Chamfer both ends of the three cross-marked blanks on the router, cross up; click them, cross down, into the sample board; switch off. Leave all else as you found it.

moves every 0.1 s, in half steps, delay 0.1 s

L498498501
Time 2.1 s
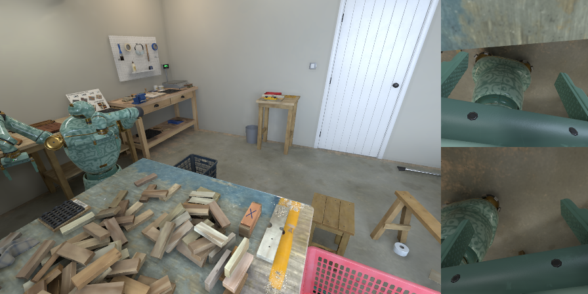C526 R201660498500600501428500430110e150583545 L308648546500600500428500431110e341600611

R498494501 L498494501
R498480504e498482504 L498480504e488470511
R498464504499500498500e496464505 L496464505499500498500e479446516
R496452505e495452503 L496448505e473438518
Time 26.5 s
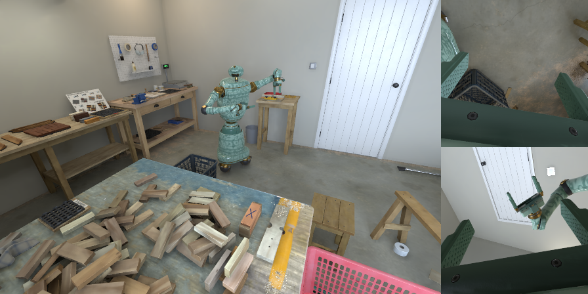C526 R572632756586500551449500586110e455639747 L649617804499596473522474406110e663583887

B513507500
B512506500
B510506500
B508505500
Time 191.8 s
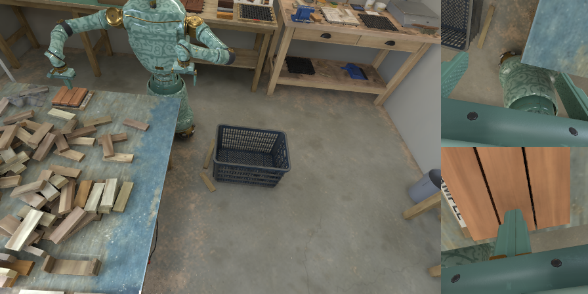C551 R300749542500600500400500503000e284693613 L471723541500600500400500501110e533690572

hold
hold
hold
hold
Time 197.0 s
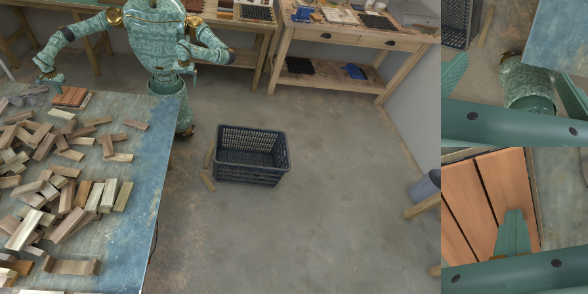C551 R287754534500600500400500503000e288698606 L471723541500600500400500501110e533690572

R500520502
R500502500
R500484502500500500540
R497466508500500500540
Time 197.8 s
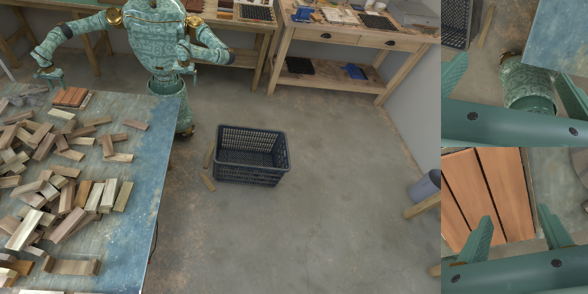C551 R286745537500600500400500503072e285693609 L471723541500600500400500501110e533690572

R495460521
R497480510
hold
R500498502
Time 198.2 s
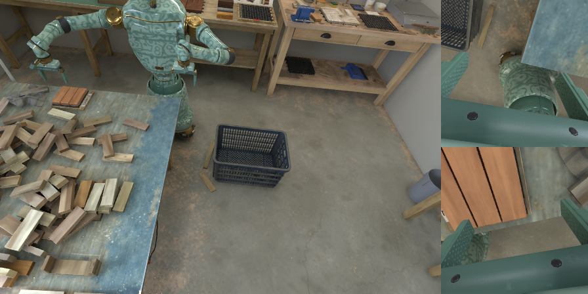C551 R285736541500600500400500503110e283688613 L471723541500600500400500501110e533690572

hold
hold
hold
hold
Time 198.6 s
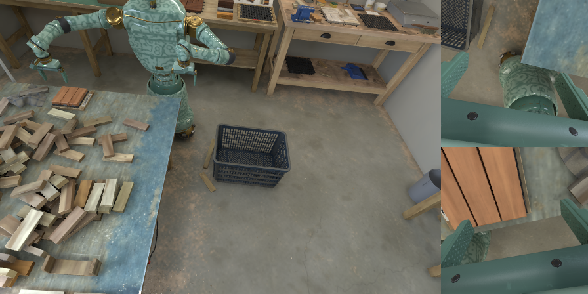C551 R285736541500600500400500503110e283688613 L471723541500600500400500501110e533690572

hold
hold
hold
hold
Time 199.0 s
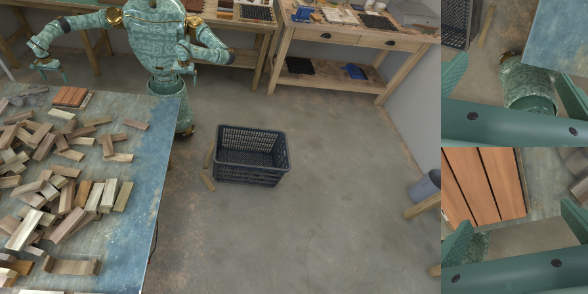C551 R285736541500600500400500503110e283688613 L471723541500600500400500501110e533690572

hold
hold
hold
hold
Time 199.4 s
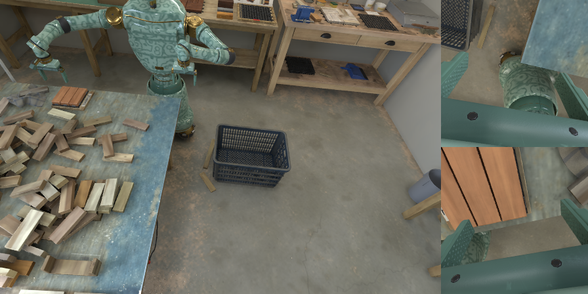C551 R285736541500600500400500503110e283688613 L471723541500600500400500501110e533690572

hold
hold
hold
hold
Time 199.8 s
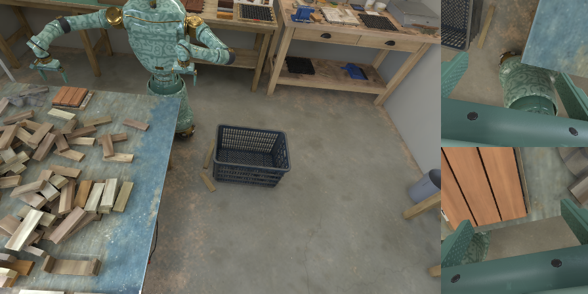C551 R285736541500600500400500503110e283688613 L471723541500600500400500501110e533690572

hold
hold
hold
hold
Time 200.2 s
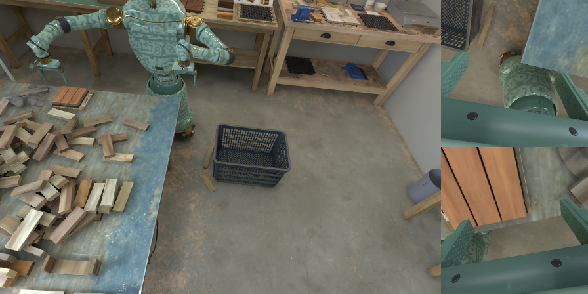C551 R285736541500600500400500503110e283688613 L471723541500600500400500501110e533690572

hold
hold
hold
hold
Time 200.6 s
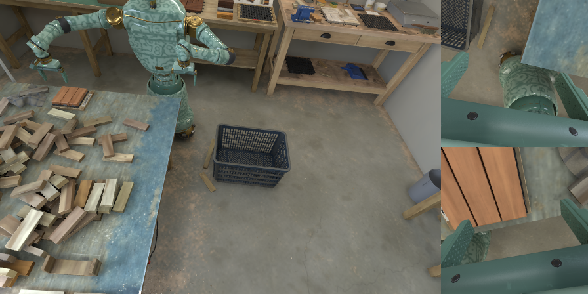C551 R285736541500600500400500503110e283688613 L471723541500600500400500501110e533690572

hold
B499501500
B496504499
B492510497
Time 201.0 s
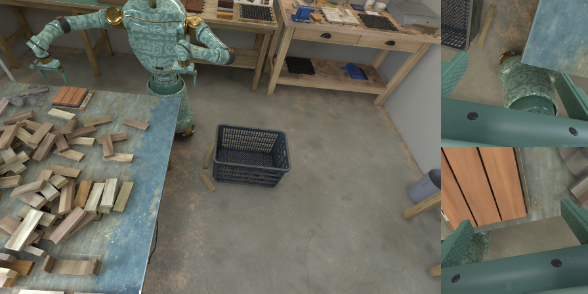C551 R285736542500600500400500503110e283688614 L471723541500600500400500501110e533690572

B487516494
B483522492
B478527491
B474532489
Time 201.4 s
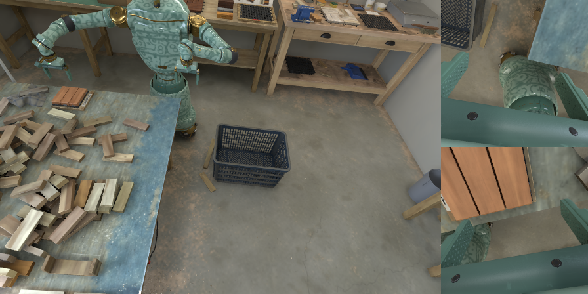C551 R289736549500600500400500505110e289688621 L476723545500600500400500503110e538690575

B471537488
B468541487
B465544486
B463547485
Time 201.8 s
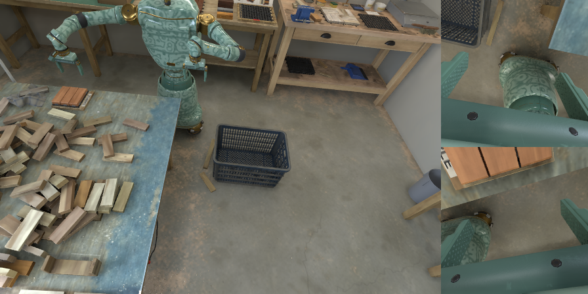C551 R301736565500600500400500508110e304688637 L488723555500600500400500506110e551690583

B462548484
B461549483
B461549484
B462548484
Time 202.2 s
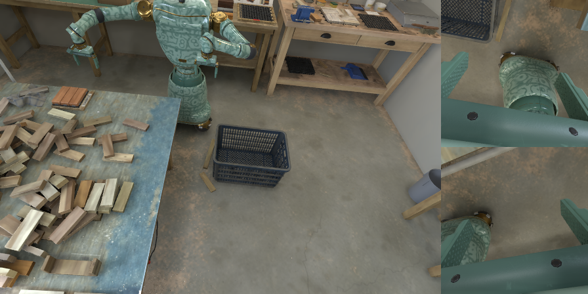C551 R318736586500600500401500513110e323688658 L503723568500600500401500511110e568690592

B463547485
B464545485
B467541486
B470538488
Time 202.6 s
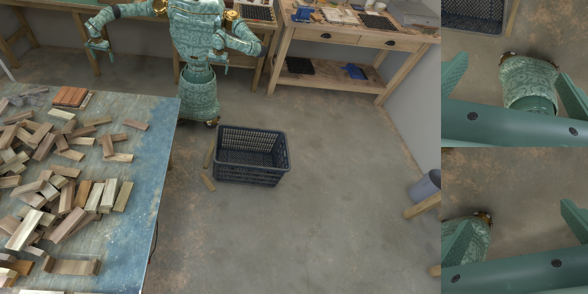C551 R335736606500600500402500518110e344688678 L520723580500600500401500515110e585690601

B474533489
B477528490
B481523492
B486518495
